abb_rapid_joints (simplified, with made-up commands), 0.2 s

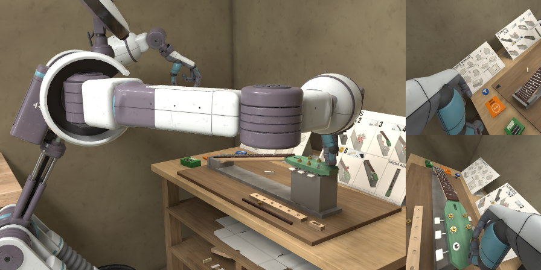R joints 117 57 -92 95 104 -53 -26, 775 -239 169, 0 -1 -100, 51 86 -1, 0, tips 24 44 134, 27 73 136, 9 54 93. L joints 114 97 -67 121 85 -72 26, 561 517 352, 1 0 -100, -100 0 -1, 42, tips 22 -16 147, 21 -101 148, 9 -55 93. Torso joints 427. Base. Camera -19 -1274 566, 33 92 -23, 94 -35 -4
T_ROB_R: MoveAbsJ [116.6,56.7,-92.1,95.1,103.9,-53.1,-26.4], v10, fine, tool0;
T_ROB_R: g_MoveTo 0.0;
T_ROB_R: Set_thumb [24.2,43.6,133.6];
T_ROB_R: Set_index [27.0,72.6,136.3];
T_ROB_R: Set_middle [8.8,54.0,92.7];
T_ROB_L: MoveAbsJ [114.1,97.1,-66.7,121.3,84.7,-72.3,26.1], v10, fine, tool0;
T_ROB_L: g_MoveTo 41.6;
T_ROB_L: Set_thumb [21.8,-15.6,146.8];
T_ROB_L: Set_index [21.5,-100.6,148.4];
T_ROB_L: Set_middle [8.9,-54.6,92.8];
Set_torso [426.8];
Set_base [0.0,0.0,0.0];

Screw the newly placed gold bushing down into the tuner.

T_ROB_R: MoveAbsJ [115.0,55.4,-89.8,91.8,109.8,-57.1,-37.7], v80, fine, tool0;
T_ROB_R: Set_thumb [24.2,43.6,132.6];
T_ROB_R: Set_index [27.0,71.6,135.3];
T_ROB_R: Set_middle [8.8,54.1,92.1];
T_ROB_L: MoveAbsJ [114.1,97.2,-66.7,121.3,84.8,-72.3,26.1], v10, fine, tool0;
T_ROB_L: Set_thumb [20.9,-16.4,146.6];
T_ROB_L: Set_index [21.4,-100.5,148.4];
T_ROB_L: Set_middle [8.9,-54.6,92.3];
